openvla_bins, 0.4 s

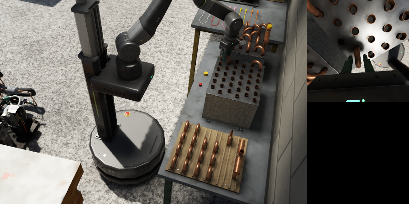R 412 -256 1643, 0 69 73, -76 47 -44, 30. Base. Camera 1254, 0 -68 -73

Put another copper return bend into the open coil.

127 112 107 128 128 128 69 128 128 128
